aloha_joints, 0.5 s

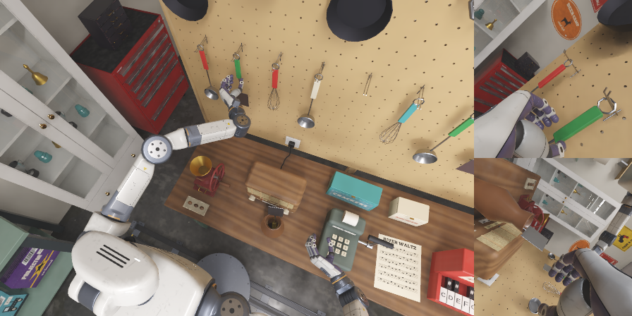R joints 65 97 -115 98 25 59 -51, 410 -424 351, 96 24 -15, -24 97 0, 44, tips 15 17 124, 21 76 125, 4 76 125, -13 76 122, -28 79 109. L joints 101 -2 -126 50 30 -80 -161, 838 108 616, 100 0 0, 0 -100 0, 30, tips 15 -25 124, 21 -69 125, 4 -71 125, -12 -71 122, -28 -73 109. Torso joints 941. Camera 196 -269 1392, 36 26 -90, 41 -91 -10
[1.763, -0.032, -2.201, 0.873, 0.521, -1.396, -2.809, 0.32, 0.015, -0.025, 0.124, 0.021, -0.069, 0.125, 0.004, -0.071, 0.125, -0.012, -0.071, 0.122, -0.028, -0.073, 0.109, 1.130, 1.687, -2.013, 1.717, 0.437, 1.025, -0.895, 0.46, 0.015, 0.017, 0.124, 0.021, 0.076, 0.125, 0.004, 0.076, 0.125, -0.013, 0.076, 0.122, -0.028, 0.079, 0.109, 0.941]

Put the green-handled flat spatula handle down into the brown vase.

[1.680, -0.074, -2.106, 0.683, 0.434, -1.315, -2.893, 0.34, 0.015, -0.022, 0.124, 0.021, -0.071, 0.125, 0.004, -0.071, 0.126, -0.012, -0.071, 0.122, -0.028, -0.073, 0.109, 1.129, 1.685, -2.016, 1.714, 0.439, 1.028, -0.899, 0.46, 0.015, 0.017, 0.125, 0.021, 0.077, 0.125, 0.004, 0.076, 0.125, -0.013, 0.076, 0.122, -0.028, 0.079, 0.109, 0.942]
